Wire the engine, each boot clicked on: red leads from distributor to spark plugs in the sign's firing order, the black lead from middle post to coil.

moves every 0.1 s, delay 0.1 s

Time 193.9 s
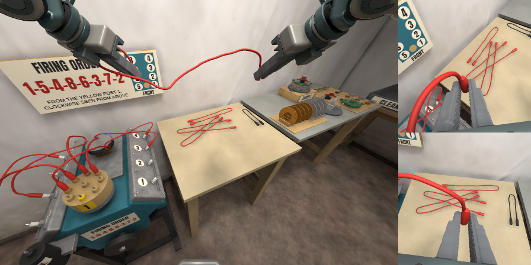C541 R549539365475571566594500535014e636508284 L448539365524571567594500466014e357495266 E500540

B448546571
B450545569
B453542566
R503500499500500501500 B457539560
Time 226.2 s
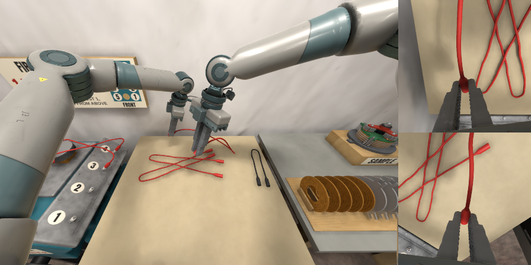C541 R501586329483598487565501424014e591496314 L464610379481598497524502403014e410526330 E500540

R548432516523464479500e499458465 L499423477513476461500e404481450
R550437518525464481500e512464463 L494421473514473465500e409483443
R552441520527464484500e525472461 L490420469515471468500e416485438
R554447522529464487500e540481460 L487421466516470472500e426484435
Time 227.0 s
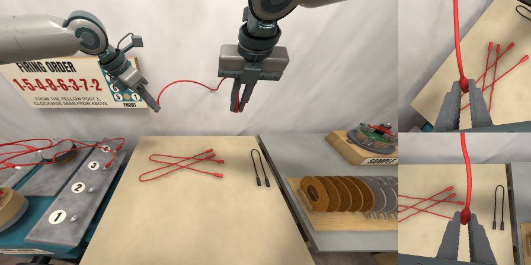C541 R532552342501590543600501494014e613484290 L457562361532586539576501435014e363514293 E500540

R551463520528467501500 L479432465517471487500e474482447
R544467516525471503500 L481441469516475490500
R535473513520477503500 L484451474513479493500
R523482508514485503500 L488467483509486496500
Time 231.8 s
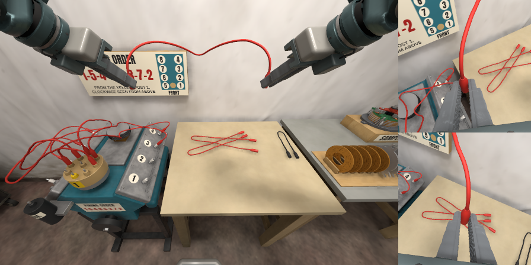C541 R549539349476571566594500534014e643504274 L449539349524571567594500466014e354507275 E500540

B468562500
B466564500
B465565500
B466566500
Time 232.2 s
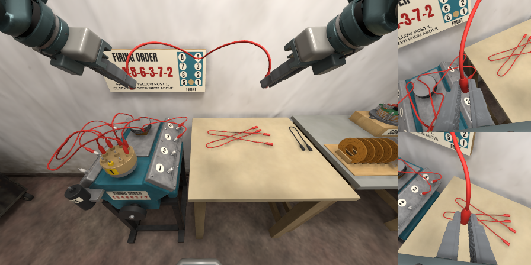C541 R549539349476571567594500534014e644504274 L449539349524570567594500466014e355507275 E500540

B466565500
B466564500
B467562500
B469560500
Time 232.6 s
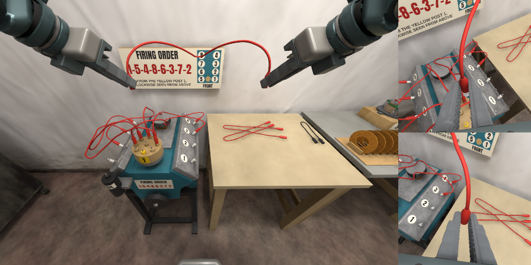C541 R549539350476571567594500534014e644504274 L449539349524570567594500466014e355507275 E500540

B471555500
B474551500
L502499500 B476546500
B479541500
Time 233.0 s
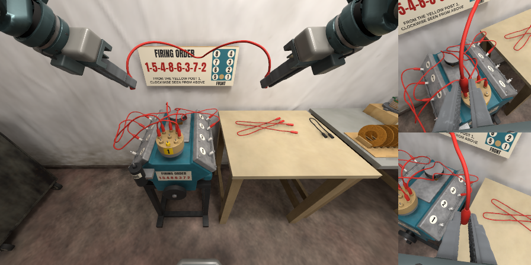C541 R549539350476571567594500534014e644504275 L449539350525570567594500466014e355507276 E500540

B482534500
B486528500
B489521500
B493514500
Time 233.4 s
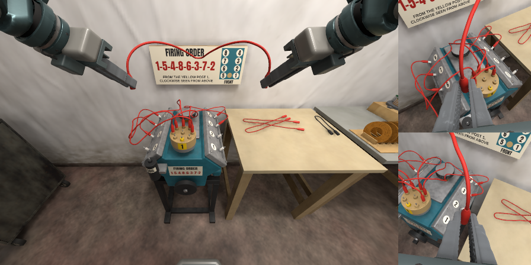C541 R550539350476571567594500534014e645504275 L449539350525570567594500466014e357507276 E500540

hold
hold
hold
hold
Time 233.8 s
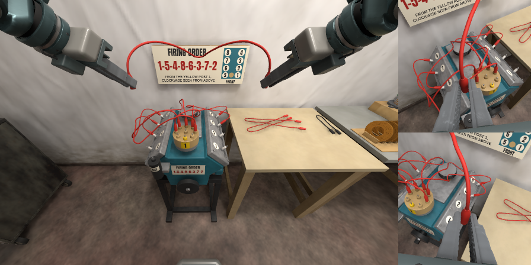C541 R550539350476571566594500534014e643504274 L449539350524571567594500466014e355507275 E500540

hold
hold
hold
hold
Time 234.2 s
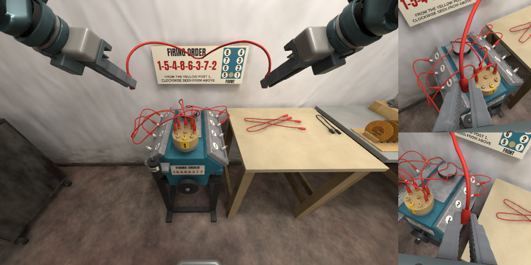C541 R549539349476571567594500534014e644504274 L449539349524570567594500466014e355507275 E500540

hold
hold
hold
hold
R485506501 L493505504499499499500
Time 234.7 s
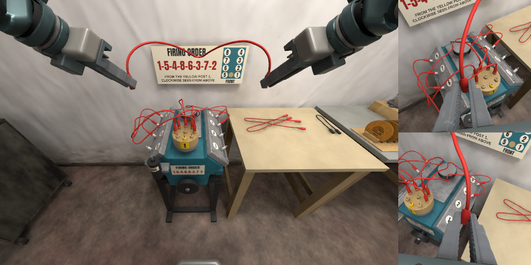C541 R549539349476571567594500534014e644504274 L449539350524570567594500466014e355507275 E500540

R469513504501499500500 L486511510498498497500
R449522508 L477518518497497495500
R435527511502498501500e453478546 L470523523497496494500
R426531512e442477552 L466527527497495493500
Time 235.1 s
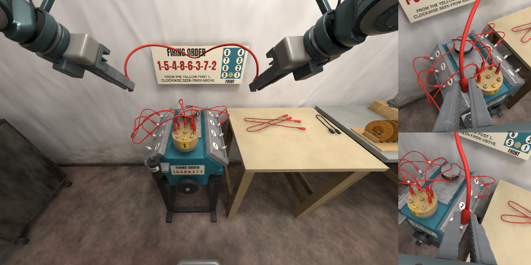C541 R537544352476570567594500534014e635500284 L443544354525571565595495468014e351513275 E500540

R422533511502498501500e435480555 L463529529497495492500
R422533511502498501500e429486557 L462530530497494492500
R422534511502497501500e426493556 L461531531497494492500
R422534512502497502500e424500554 L462531531497494491500
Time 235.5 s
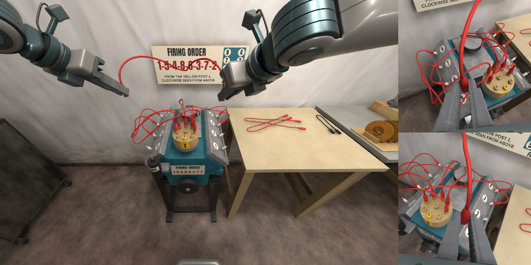C541 R514555356475569568593499536014e614494300 L432553364528572564596486474014e346523272 E500540

R423536512e422506551 L462531531497494491500
R426540514502498502500e423515548 L461531532497494491500
R431546515e426524546 L462530531498494491500
R441554518502498501500e435534543 L464528530498494491500
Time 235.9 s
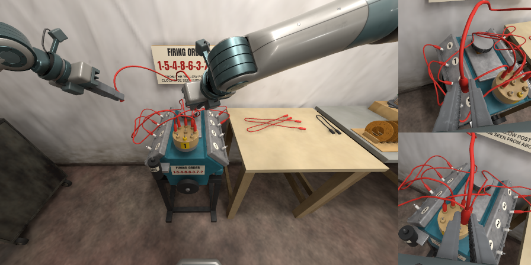C541 R490567360472568568593500538014e590496315 L420563374531571563595475481014e343532270 E500540

R451560520e444542540 L468525527499494492500
R465561520e457546535 L472521524500495493500
R476558519e469547530 L477518520500496494500
R486549516e480540523 L481515516500496495500
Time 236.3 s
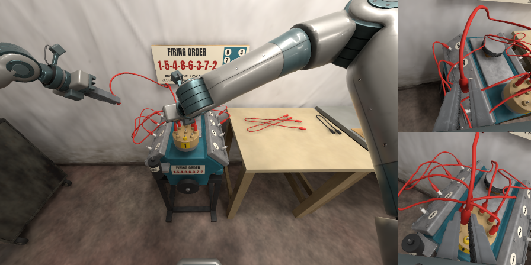C541 R476586367471567568592500539014e575508327 L411571382534569564593467486014e342537269 E500540

R493539513e488534517 L485512513500497496500
R497525508e493522510 L490508508
Re496512505
hold
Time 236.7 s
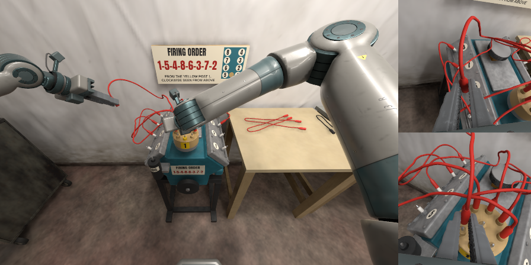C541 R474596370471567568592500539014e571517331 L407574385535568564593464488014e341539268 E500540

hold
hold
hold
hold
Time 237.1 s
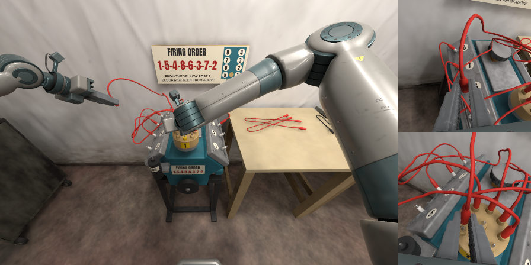C541 R474596370471567568592500539014e571517331 L406574386535568565593464488014e341539269 E500540

hold
R502499499
R503498499 L502498499
hold
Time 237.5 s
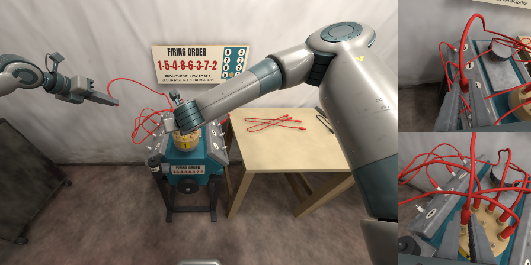C541 R474596370471567568592500539014e571517331 L406574386535568565593464488014e341539269 E500540

hold
R502499499
hold
hold
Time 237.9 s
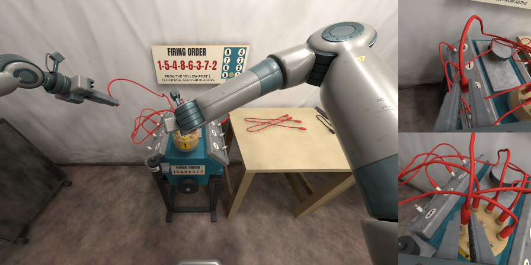C541 R475596371471567568592500539014e572517331 L407574386535568565593464488014e341539269 E500540

hold
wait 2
R501500499
R500505498501500501500
R500511498
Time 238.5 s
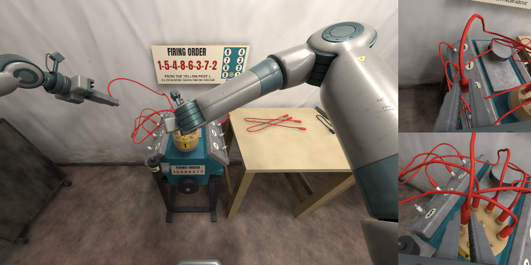C541 R475596371471567568592500539014e572517331 L407574386535568565593464488014e341539269 E500540

R500515498
R501516499
R501515499
R501515499e496510504
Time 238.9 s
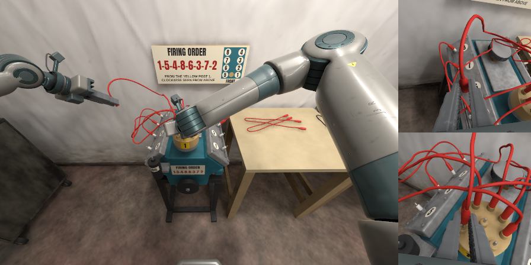C541 R474601370471566569592500539014e571521332 L407574386535568565593464488014e341539269 E500540

R501515498500500500500e496510504
R501516498499500499500
R501522498496500499500 L501499499
R501527499495500498500
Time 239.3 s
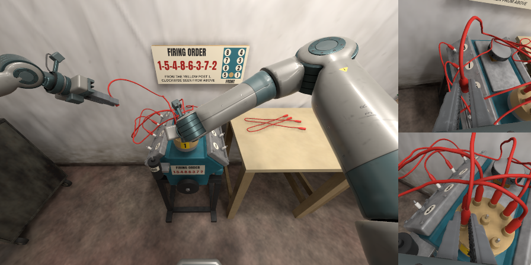C541 R474604371471566570592500539014e570524334 L406574386535568565593464488014e341539270 E500540

R502529498494500498500
hold
R502516499496499498500
R501507500498499499500e499500500
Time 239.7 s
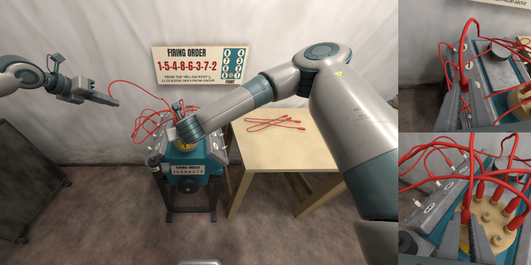C540 R474606371471566569592500539014e570525335 L406574386535568565593464488014e341539270 E500540

R501502500
R501499500499500500500
R501498500
hold
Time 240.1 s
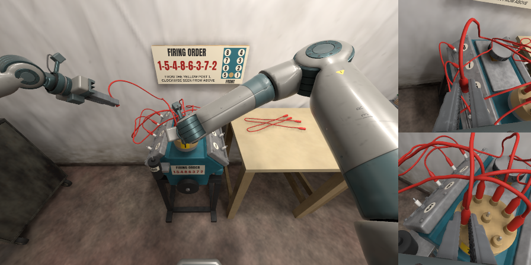C541 R474606370470566569592500539014e570524334 L407575386535568564593464488014e341539270 E500540

hold
hold
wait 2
R501498500500500500511
hold
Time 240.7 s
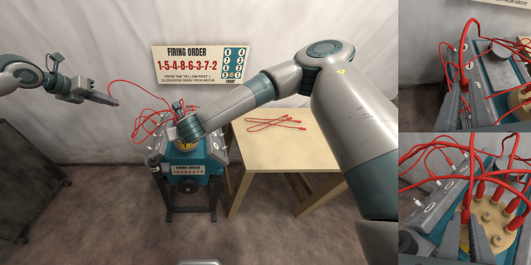C541 R475606370471567569592500539014e571524333 L407574386535568565593464488014e341539269 E500540

R501498500
hold
R503494494 L501501497500499499500
R506485486 L501507495500498497500
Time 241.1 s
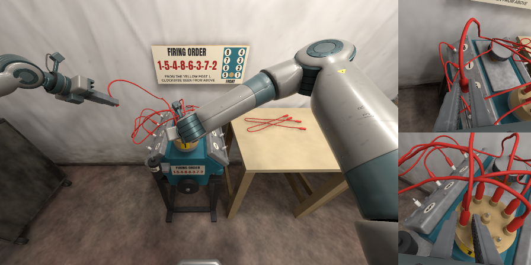C541 R475605370471567568592500539025e571524333 L407574386535568565592464489014e341539269 E500540

R511471475e509477491 L502513492500498495500
R514457467e513465485 L502519489500498494500
R516443462e516453478 L502523487500497492500
R517431462e519446472 L501527485499496490500
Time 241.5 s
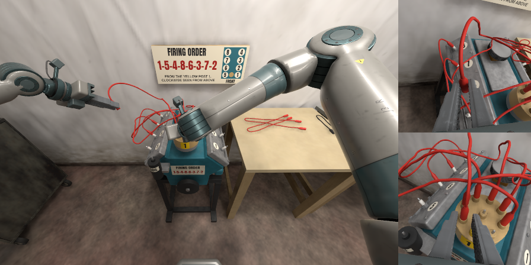C541 R478594362470566569592500539025e574514329 L407580383537566565590458491014e340542265 E500540

R521424466e527443465 L502532484500495488500
R530422472499501499500e537445460 L502536482500495487500
R544431481497502499500e551455457 L503540482501495486500
R561443489494503498500 L505541483502494486500
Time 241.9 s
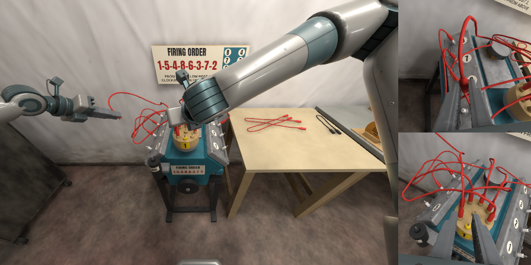C541 R484574354471567569592500539025e581501321 L407589379541562567585448495014e338546261 E500540

R575459497492504497500 L506543486502494487500
R585474503491505497500 L509544489502495488500
R589484507490506497500e578511460 L510545493502495490500
R591489509490506497500e574517460 L513545496502496491500
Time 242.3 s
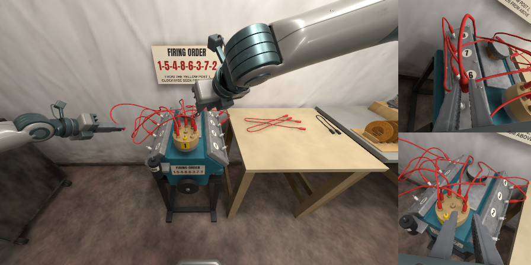C541 R510561354477574563594500534025e609495305 L409605375545554571577436500014e335554255 E500540

R591490510490506496500e569520459 L515544499502497493500
R591491509490506496500e563524460 L517541502502498494500
R591492509490506496500e557526461 L517537504502498496500
R591492509490506497500e551527462 L516533506
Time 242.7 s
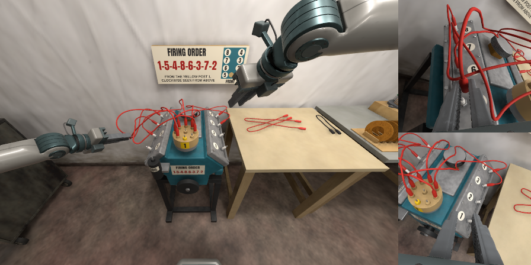C541 R538558357483581556596500528025e630502292 L413618376547549574572431501014e336559259 E500540

R587492508491505497500e543526466 L515528507
R579493507492505498500e535523470 L514524508
R567494506493504498500 L512520507
R554495505494504498500 L510517506
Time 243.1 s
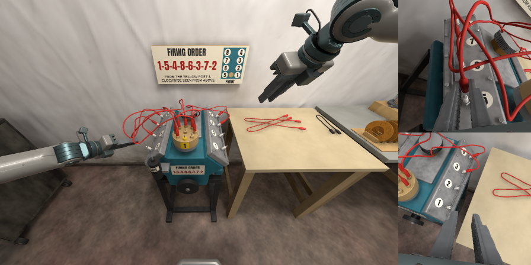C541 R563556360487586549597501524025e643510281 L417627378547548574571430500014e338565264 E500540

R539496503 L507513504
R523497501 L505508502500500499500
R511498500499501499500
hold
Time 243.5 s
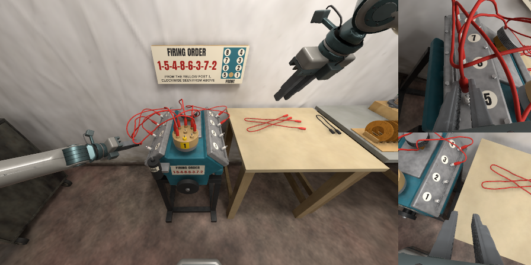C541 R573555361489588546598501522025e646513278 L419630380547548574571429501014e339568266 E500540

hold
hold
hold
hold
hold
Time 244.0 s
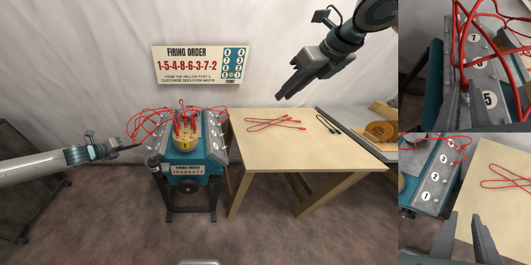C541 R573555361490588546598500521025e646512279 L419630380547548574571429501014e339568266 E500540

L499498500
hold
hold
L500499499
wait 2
L505503498499500500500
L509507497
